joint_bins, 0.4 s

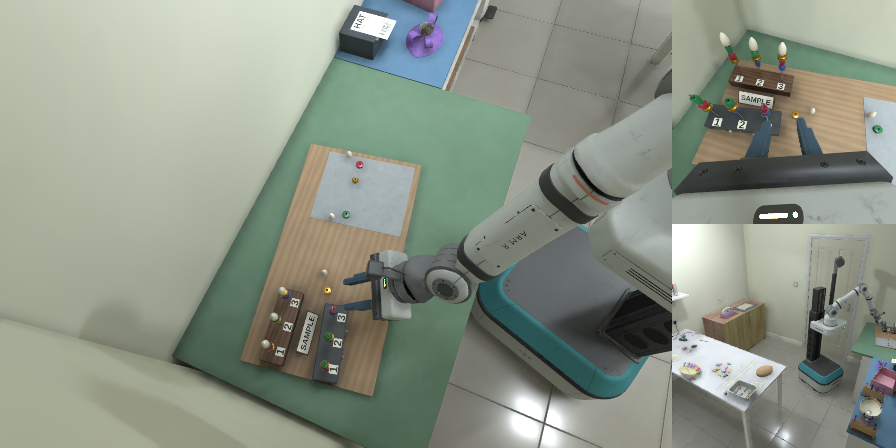R joints -64 48 102 -123 20 -43, 420 580 96, 54 43 -72, 69 -72 8, 35. Torso joints 478. Camera 275 721 900, 30 -26 -92, -73 -68 -5

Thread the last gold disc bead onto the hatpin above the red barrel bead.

146 129 116 132 71 71 81 128
